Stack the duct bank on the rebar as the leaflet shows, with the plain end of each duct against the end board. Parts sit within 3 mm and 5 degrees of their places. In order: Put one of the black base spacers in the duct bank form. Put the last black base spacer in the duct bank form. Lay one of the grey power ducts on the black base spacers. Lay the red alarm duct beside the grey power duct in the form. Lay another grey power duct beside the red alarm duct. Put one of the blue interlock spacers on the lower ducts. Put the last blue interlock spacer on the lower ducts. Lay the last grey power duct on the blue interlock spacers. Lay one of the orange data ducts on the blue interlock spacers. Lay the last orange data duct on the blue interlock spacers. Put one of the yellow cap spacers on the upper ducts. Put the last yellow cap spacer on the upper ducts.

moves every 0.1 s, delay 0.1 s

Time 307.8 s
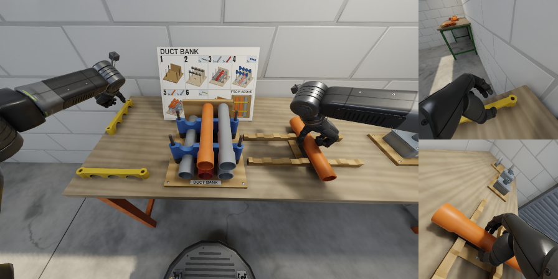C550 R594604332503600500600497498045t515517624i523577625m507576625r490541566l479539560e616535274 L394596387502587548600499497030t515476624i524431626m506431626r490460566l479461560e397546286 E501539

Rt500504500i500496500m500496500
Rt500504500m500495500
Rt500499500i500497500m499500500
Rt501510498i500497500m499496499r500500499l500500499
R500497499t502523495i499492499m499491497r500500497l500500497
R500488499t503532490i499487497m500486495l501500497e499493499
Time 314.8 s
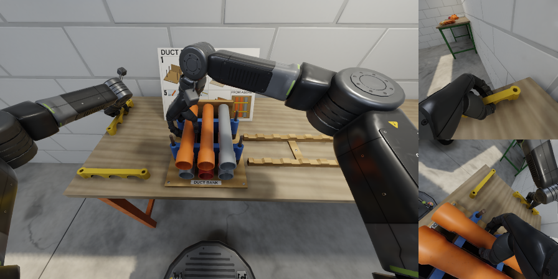C549 R483588330527596500404527501036t516522625i524572625m507572625r490543555l478542550e563540301 L394609387502588548600500497016t516467625i522436626m504437625r490460566l479461560e398552288 E501539

Lt501488498i499506500m500505500
Lt501483496m500507499
Lt501480494i499506500m500509498
Lt500481494i499509498m500511496
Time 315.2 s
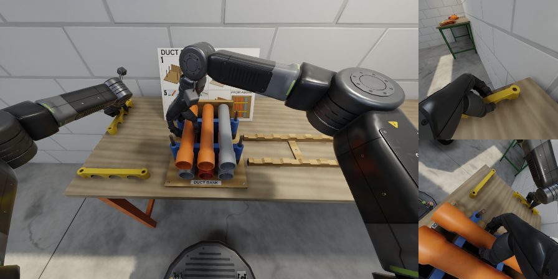C549 R483588330527596501404527501036t516522625i524572625m507572625r490543555l478542550e563540301 L394609387501588548600500497013t516465626i521436627m504437627r490460566l479461560e398552288 E501539

Lt499484495m500512495
Lt498485495
hold
hold
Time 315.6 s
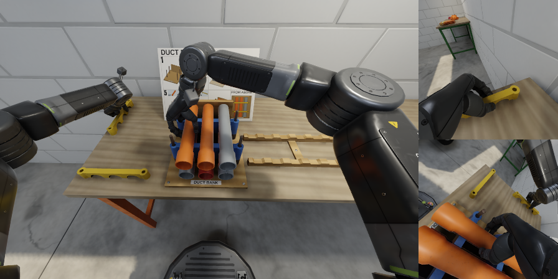C549 R483588330527596500404527501036t516522625i524572625m507572625r490543555l478542550e563540301 L394608387501587548600500497013t515465626i521437627m503438627r490460566l479461560e398552288 E501539

R501499499
hold
hold
hold
hold
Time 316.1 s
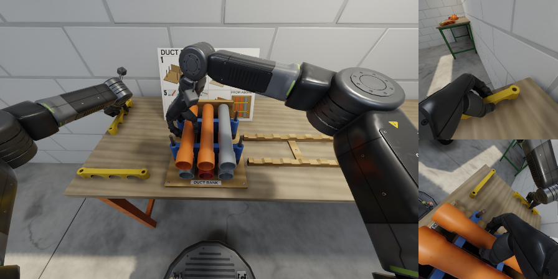C549 R483588330527596501404527501036t515522625i524572625m507572625r490543555l478542550e563540301 L394608387501587548600500497013t515466626i521438627m503439626r490460566l479461560e398552288 E501539

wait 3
R501499500t500522494i499489497m500489497 L500489499
R502499501t500506499i500497499m500497499 L501475499
Rt500499500i500501500m500501500 L502457499501502500500
R502497500t500499500i500501500m500501500 L506446497501505500500
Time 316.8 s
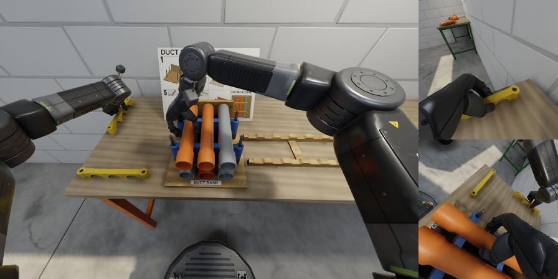C549 R483588330527596501404527501036t516521625i524573625m507573625r490543555l478542550e563540301 L394605387501588548600500497013t515466626i521438627m503439626r490460566l479461560e398551287 E501539

R502488500t499498500i499502500m500502500 L511441494500510500500e491474490
R503476499t499498500i500502500m500502500 L519442492500515500500e489473486
R512463497t499493500i500506500m499506500r500499502l500499501 L528449488500519501500
R524459495t499491499i500509500m499508499r500499504l500499503 L537456485500520500500
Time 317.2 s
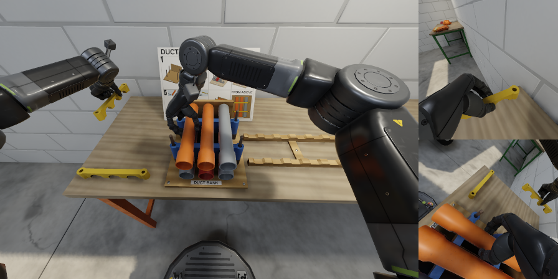C549 R483583330527596501404527501042t516519625i524576625m507576626r490543555l478542550e563538300 L399583385508587548599500484013t515466626i521438627m503439626r490460566l479461560e394541283 E501539

R540468494t500493500i500506500m499505500r500498507l501498506 L545466482500521500500
R553483493t500497500i500502500m500502500l500499504e544495490 L551474481500521500500
R560491492i500499500r500499503e552499486 L553483480500521500500
R561493492r500500502l500500502e550501484 L556488479500521500500
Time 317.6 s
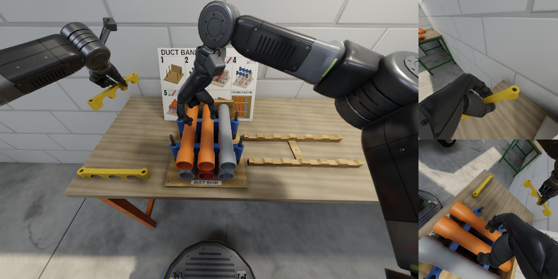C549 R500571328527596501404527501057t515511624i524583625m506582625r490541562l478540556e581533296 L418569378522587544589501454013t515466626i521438627m503439626r490460566l479461560e390535277 E501539

R560494491r500500502e547504482 L555491478500521500500e500495498
R560493492e545504479 L554491479500521500500e501494501
R559493491r500500502l501500502e543505477 L554491479500521500500e503493502
R560494491r500500502e540508476 L555492479499521499500
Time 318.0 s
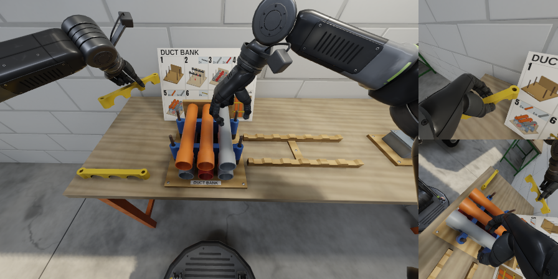C549 R524569326527596501404527501056t515511625i524582625m506582625r490540564l478540557e600535287 L440565370533587536572501430013t515466626i521438627m503439626r490460566l479461560e389533277 E501539

R560494492e537506474 L555491480499521499500
R560493492 L555492480500521500500
R558493492l500499501 L555492479500521500500
R553494492 L555492479500521500500
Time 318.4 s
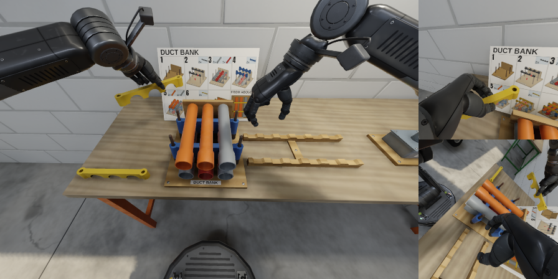C549 R545567323527596501404527501056t515511625i524582625m506582625r490540566l479540559e611537279 L460563363541587526552500415013t515466626i521438627m503439626r490460566l479461560e392532279 E501539

R541496494 L555492480500521500500e518494512
R527497496 L555492480500521500500
R513497498 L554491480500520499500
L554493480500520499500
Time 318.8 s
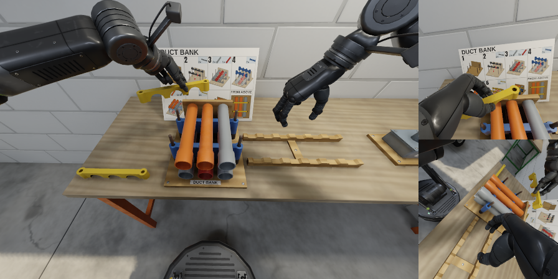C549 R562565321527596501404527501056t515511625i524582625m506582625r490540566l478539560e620540270 L485559354547588511522501402013t515466626i521438627m503439626r490460566l479461560e400529285 E501539

L550502481500517499500
L543513483500513500500e523502514
L526520489500508500500
L511520495
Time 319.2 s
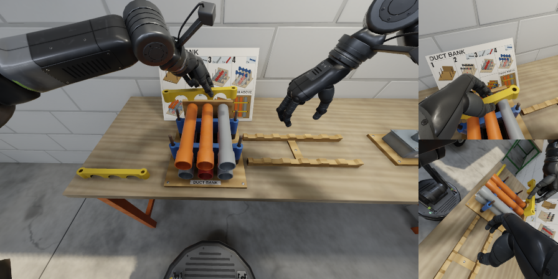C549 R563565321527596501404527501056t515511625i524582625m506582625r490540566l478539560e620540270 L503561347548587501502500400013t515466626i521438627m503439626r490460566l479461560e407530290 E501539

L501513498
hold
L498499499
hold
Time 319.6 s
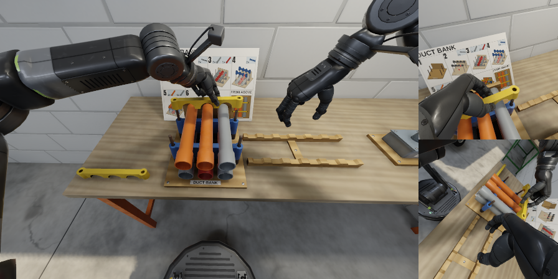C549 R563565321527596501404527501056t515511625i524582625m506582625r490540566l478539560e620540270 L506567346549587500499500400013t515466626i521438627m503439626r490460566l479461560e408532291 E501539

hold
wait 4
R498499499 L498499499
R497499499 L497499499
hold
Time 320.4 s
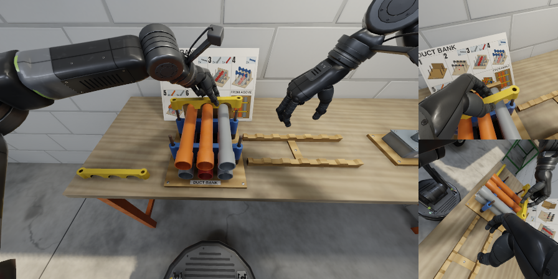C549 R563565321527596501404527501056t515511625i524582625m506582625r490540566l478539560e620540270 L505567346549587500499500400013t515466626i521438627m503439626r490460566l479461560e408533291 E501539

hold
hold
L500501499500502500500
L500504499501503501500
L499507499501503501500
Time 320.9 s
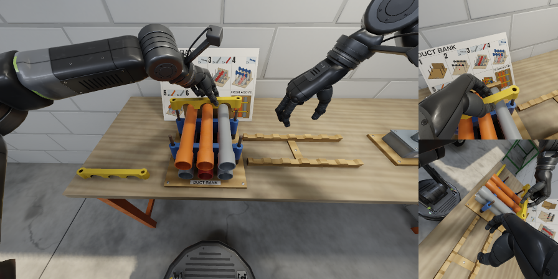C549 R562565321527596501404527501056t515511625i524582625m506582625r490540566l478539560e620540270 L505567346549587499498500400013t515466626i521438627m503439626r490460566l479461560e408533291 E501539

L499508498501503501500
L499509498
L500511499
L499518499
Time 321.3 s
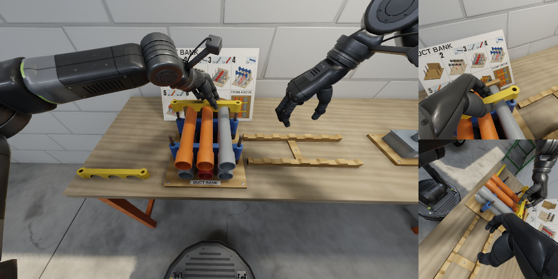C549 R562565321527596501404527501056t515511625i524582625m506582625r490540566l478539560e620540270 L505571346547588498494501400013t515466626i521438627m503439626r490460566l479461560e407535291 E501539

L499523499e499510502
L499521499e499510502
L499514499e499506501
L499509499
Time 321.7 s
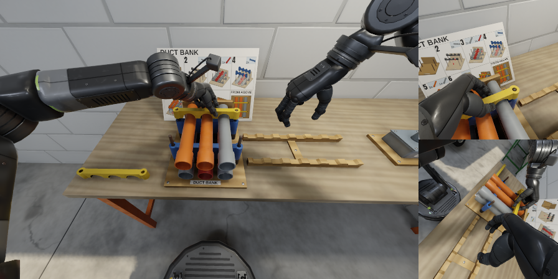C549 R562565321527596501404527501056t515511625i524582625m506582625r490540566l478539560e620540270 L505579346547588498494501400013t515466626i521438627m503439626r490460566l479461560e407538292 E501539

L499505499
hold
hold
hold
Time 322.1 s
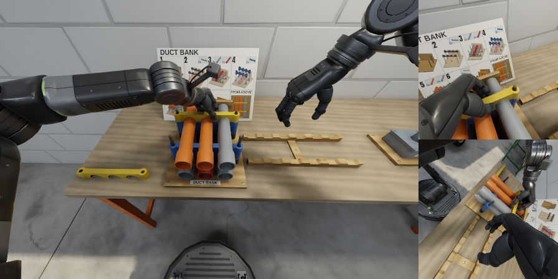C549 R562565321527596501404527501056t515511625i524582625m506582625r490540566l478539560e620540270 L505582346548588498494501400013t515466626i521438627m503439626r490460566l479461560e407540292 E501539

Lt499498499i500504499m501500499
Lt499500500i500501500m500501500
L499500499499500500500t500501500i500499500m500499500
L499498499t500501500i500498500m499499500
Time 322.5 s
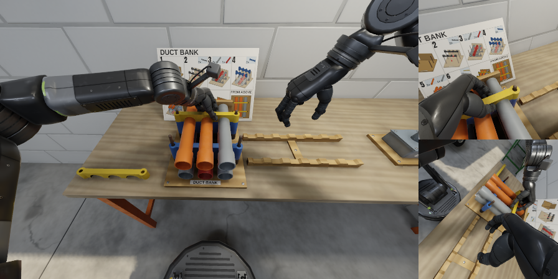C549 R562565321527596501404527501056t515511625i524582625m506582625r490540566l478539560e620540270 L505582346547588498494501400016t515468626i521437627m503438627r490460566l479461560e407540292 E501539

L499490499500500500500t500501500i499497500m499498500
L499478499t500502500i499497500m499497500
L496463497t500507499i500494499m501492500
L490454493t500508498i502495498m503492499e494479491
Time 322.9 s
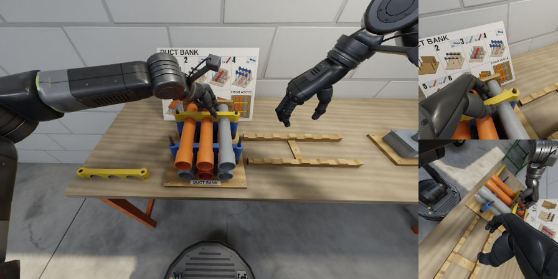C549 R562565321527596501404527501056t515511625i524582625m506582625r490540566l478539560e620540270 L505575346547588498494501400022t515471626i520433627m502434626r490460566l479461560e407537291 E501539

L477459487t500506499i503497499m503495499e481483484
L464472480t500502499m503500499e469490477
L455490476i502501500m501502500
L451502474500499500500m501502500
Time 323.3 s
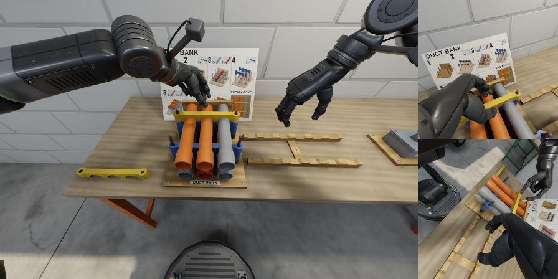C549 R562566321527596501404527501056t515511625i524582625m506582625r490540566l478539560e620540270 L493563339547588499494501400031t515476624i523430626m506430625r490460566l479461560e396533283 E501539

L451510473
L451511473
L452511473499500500500
L451511473499499500500e464515454
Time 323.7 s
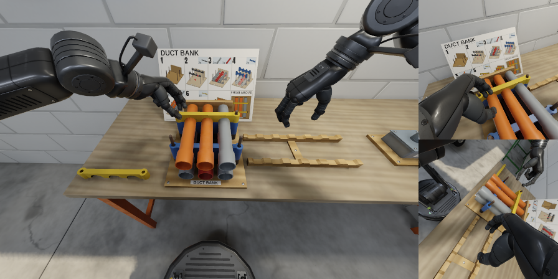C549 R562566321527596501404527501056t515511625i524582625m506582625r490540566l478539560e620540271 L473568329548588499496501400030t515476624i524431626m506431626r490460566l479461560e380539268 E501539

L452511474
L452511474
L452512473499499500500
L452511473
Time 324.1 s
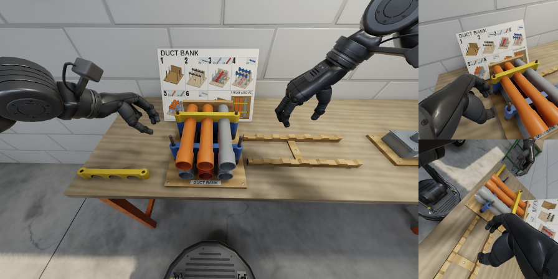C549 R562566321527596501404527501056t515511625i524582625m506582625r490540566l478539560e620540271 L457572320548588499497501400030t515476624i524431626m506431626r490460566l479461560e370545253 E501539

L452511473
L453513474500500500500
L457519476499499500500
L461528479e498517449
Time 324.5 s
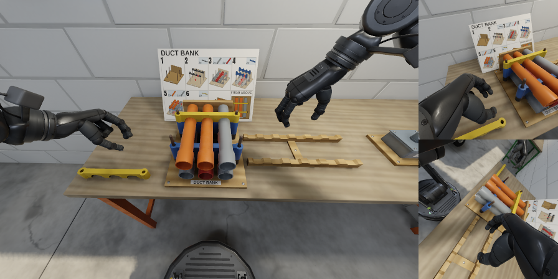C549 R562566322527596501404527501056t515511625i524582625m506582625r490540566l478539560e620540271 L438577310548588500498501400030t515476624i524431626m506431626r490460566l479461560e364553229 E501539

Re500498499 L472537484e500513460
L482541490500500500500e501510472
L492534495
L497524497
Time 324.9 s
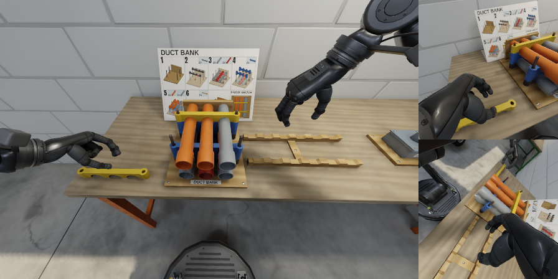C549 R562565322527596501404527501056t515511625i524582625m506582625r490540566l478539560e620539271 L427592304549587499499500400030t515476624i524431626m506431626r490460566l479461560e364558212 E501539

L500511499
hold
hold
hold
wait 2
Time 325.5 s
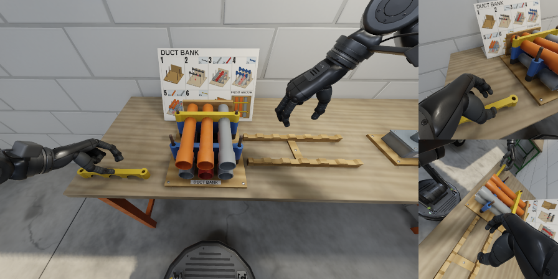C549 R562565321527596501404527501056t515511625i524582625m506582625r490540566l478539560e620539271 L427597304548588499499500400030t515476624i524431626m506431626r490460566l479461560e364558211 E501539

hold
L502499500
hold
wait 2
L501507499
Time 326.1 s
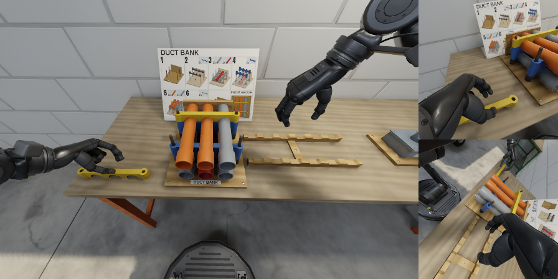C549 R562565321527596501404527501056t515511625i524582625m506582625r490540566l478539560e620539271 L427597304548588499499500400030t515476624i524431626m506431626r490460566l479461560e364558211 E501539

L501515498
L501521498
L500523499
L500521499
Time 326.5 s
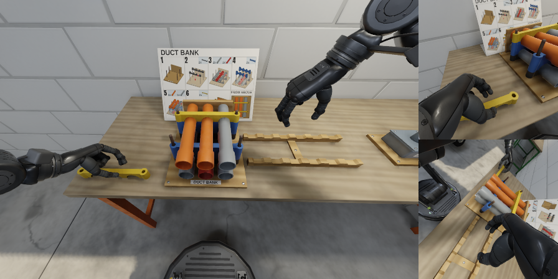C549 R562565321527596501404527501056t515511625i524582625m506582625r490540566l478539560e620539271 L427603303548587499499500400030t515476624i524431626m506431626r490460566l479461560e364558211 E501539

L500516499
L501508499
hold
hold
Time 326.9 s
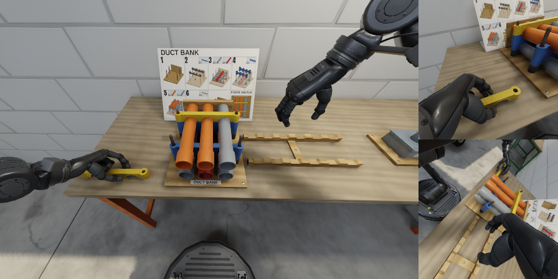C549 R562565321527596501404527501056t515511625i524582625m506582625r490540566l478539560e620539271 L427609303548587499499500400030t515476624i524431626m506431626r490460566l479461560e364557212 E501539

L500499499
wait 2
Lt501487500i498506500m498508500
hold
Li498506500
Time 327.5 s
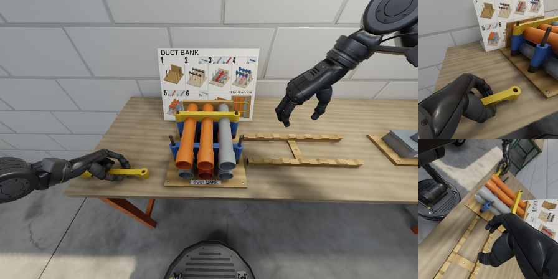C549 R562565321527596501404527501056t515511625i524582625m506582625r490540566l478539560e620539271 L427609303548588499499500400017t515467625i522435626m505436626r490460566l479461560e364557212 E501539

Lt501493500i499506500m499504500
Lt501488498i499506500m499506498
Lt501483496i499506500m499508497
Lt501481494i498508499m500509496
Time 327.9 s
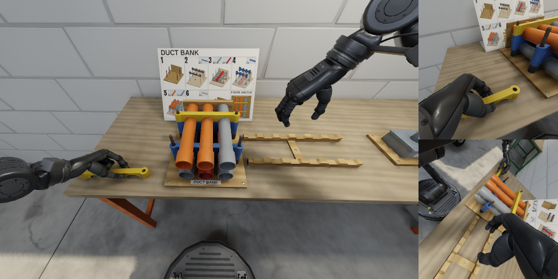C549 R562565321527596501404527501056t515511625i524582625m506582625r490540566l478539560e620539271 L427609303548587499499500400013t516465626i521437627m503437626r490460566l479461560e364557212 E501539

Lt500483495m501510495
Lt500485495i499509498
Lt499486496m502511495
hold
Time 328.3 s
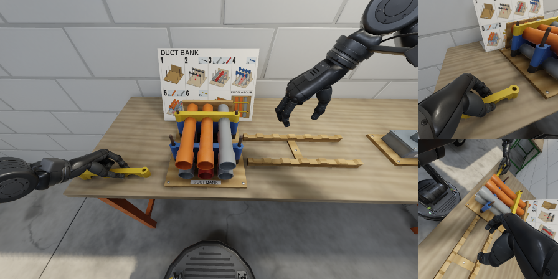C549 R562565321527596501404527501056t515511625i524582625m506582625r490540566l478539560e620539271 L427609303548587499499500400013t515465626i520437628m503438626r490460566l479461560e364557212 E501539

hold
L501488499
L501475500
L504458501
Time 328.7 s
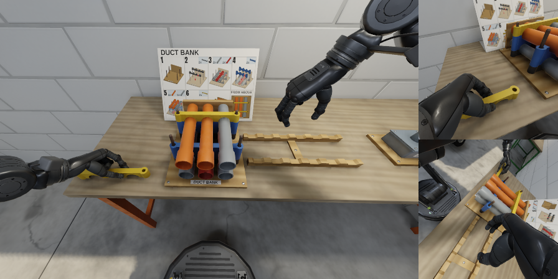C549 R562565321527596501404527501056t515511625i524582625m506582625r490540566l478539560e620539271 L427606303549587499499500400013t515466626i520438627m505439626r490460566l479461560e364557211 E501539

L508448501
L517443502
L526445503
L536451505
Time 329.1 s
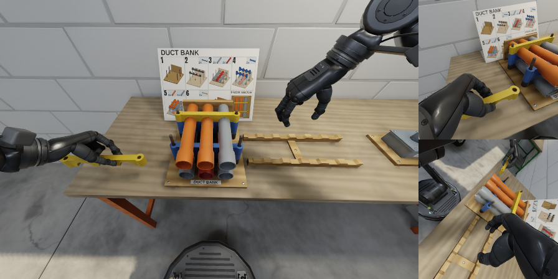C549 R562565321527596501404527501056t515511625i524582625m506582625r490540566l478539560e620539271 L433584305548588499499500400013t515466626i520438627m505439626r490460566l479461560e364556217 E501539

L543458506
L549466507
Re501500500 L553472508e511474558
L556476508
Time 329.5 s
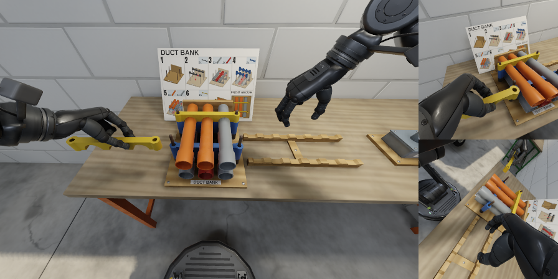C549 R562566321527596501404527501056t515511625i524582625m506582625r490540566l478539560e620539271 L452570308548588499499500400013t515466626i520438627m505439626r490460566l479461560e366549239 E501539

L557477508
L557478508
L557477508e534468554
L555478508e539466547
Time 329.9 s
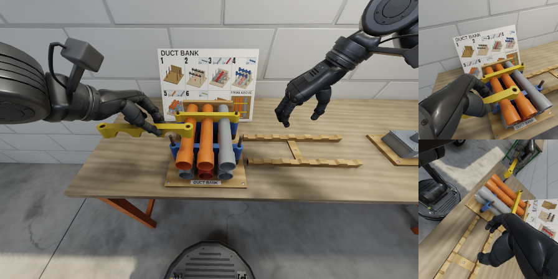C549 R562566322527596501404527501056t515511625i524582625m506582625r490540566l478539560e620539271 L471563311548588499499500400013t515466626i520438627m505439626r490460566l479461560e373540257 E501539

L555478508e543468543
L556481508e548471540
L555489507e548478536
L546510506e539491530
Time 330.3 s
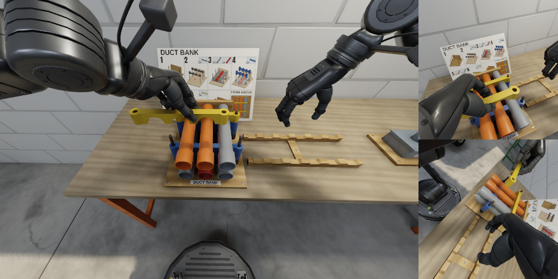C549 R562565321527596501404527501056t515511625i524582625m506582625r490540566l478539560e620539270 L496554315548588499499500400013t515466626i520438627m505439626r490460566l479461560e395524278 E501539

L533528504e529504524
L517533502e515511516
L505525500e505512509
L499513499e500507503
